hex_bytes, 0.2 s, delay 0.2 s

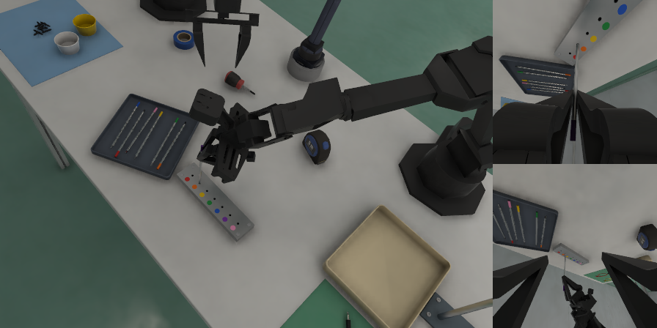R 18 544 603, 5 82 -58, 100 1 10, 66. L -9 589 384, -61 78 13, -20 1 -98, 3. Camera 713, 11 84 53, 99 -14 0

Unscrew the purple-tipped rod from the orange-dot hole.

8008008008008008000008018017FF5EF804574FFF
